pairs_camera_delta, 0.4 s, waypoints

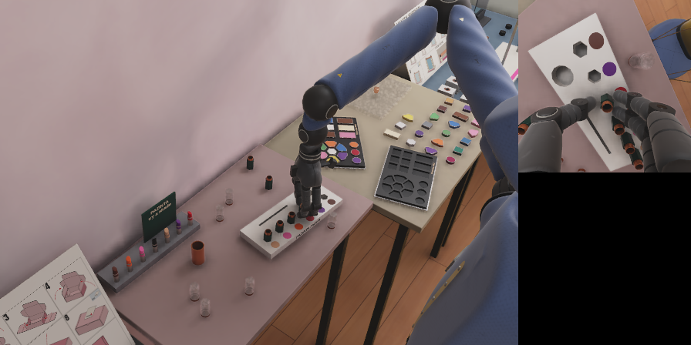R 127 96 1652, -5 77 63, 28 62 -73, 26, tips 0 -25 177, 15 23 178, -15 24 178. Camera 1211, 4 -75 -66

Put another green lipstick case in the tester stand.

position x=+0 y=-3 z=-3 rotation rx=+0.0 ry=+0.0 rz=-0.1 grip=+3 thumb thumb_x=+0 thumb_y=-2 thumb_z=+0 index index_x=+0 index_y=+2 index_z=+0 middle middle_x=+0 middle_y=+1 middle_z=+0
